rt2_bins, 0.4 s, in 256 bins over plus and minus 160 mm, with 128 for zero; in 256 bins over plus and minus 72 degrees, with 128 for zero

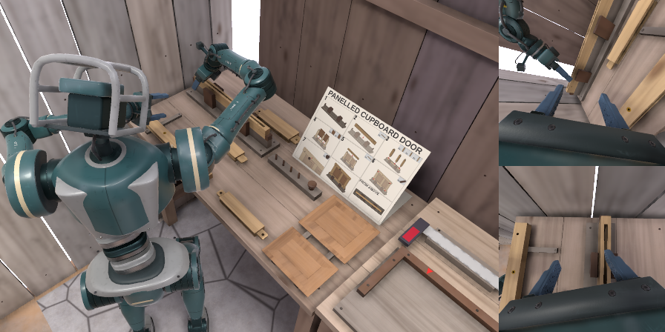R 619 -304 156, 41 31 -86, 68 -73 5, 82. L 453 -142 192, 50 -77 -40, -32 27 -91, 67. Base. Camera -730 -200 1170, 64 -14 -75, -21 -98 1

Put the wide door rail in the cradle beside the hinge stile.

0 105 50 135 130 126 120 65 128 128 128 128 128 128 100 128 128 128
